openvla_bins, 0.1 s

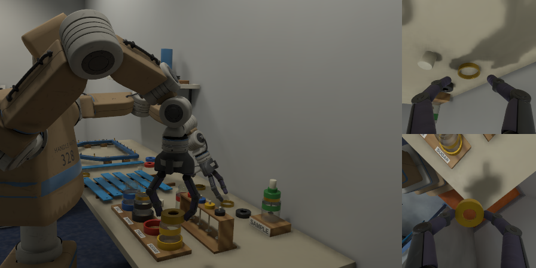R -65 182 861, -5 98 18, 96 9 -25, 49, tips 0 -32 145, 0 33 146. L 85 234 1445, 47 88 2, 26 -16 95, 70, tips 0 43 146, 0 -43 146. Base. Camera 527, 4 -98 -18

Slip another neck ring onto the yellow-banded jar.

128 128 128 128 128 128 69 128 128 128 128 128 128 131 134 128 128 128 128 141 128 128 128 128 128 128 128 128 128
